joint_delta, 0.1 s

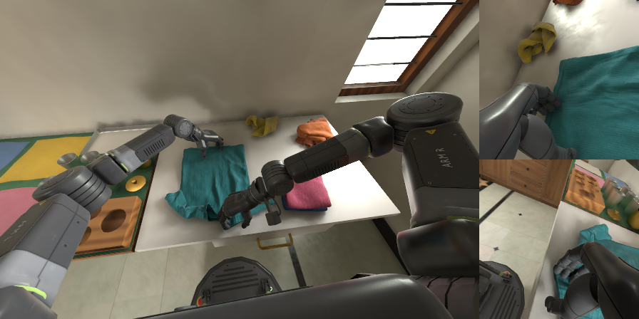R joints 96 37 -125 127 79 -23 13, 256 -25 853, -24 5 -97, 18 98 0, 37, tips 15 21 125, 21 73 125, 4 73 125, -13 69 121, -28 71 109. L joints 69 22 -73 68 76 -53 -15, 590 37 846, 0 0 -100, -57 82 0, 70, tips 15 -5 124, 21 -89 126, 4 -90 125, -12 -90 122, -28 -92 108. Torso joints 296. Base. Head -8 48. Camera 89 -11 1382, 63 -9 -77, -14 -99 1

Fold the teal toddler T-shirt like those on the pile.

R498508501515489496514527t500484500i500516500m500516500r501516501l500520499 L502500500501500497503501t500500500i500500500m500499500r500500500l500501500 B500500500
